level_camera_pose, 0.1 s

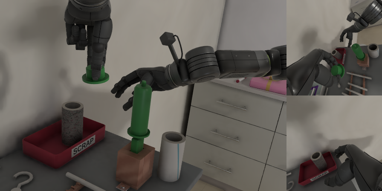R -20 338 786, -69 68 -25, -34 0 94, 73, tips 15 2 125, 24 91 126, 6 91 125, -10 40 66, -22 39 60. L -66 190 568, 0 100 0, 14 0 -99, 27, tips 15 -25 124, 24 -67 125, 6 -68 125, -10 -43 56, -22 -42 50. Base. Camera 1188, 4 38 92, 100 -10 0
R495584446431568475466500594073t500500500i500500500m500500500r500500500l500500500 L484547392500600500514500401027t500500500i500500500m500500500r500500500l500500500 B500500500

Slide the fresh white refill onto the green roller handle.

R509584441432569475465500594073 L483547392500600500514500401012t501489498i499506498m500505498l501501501
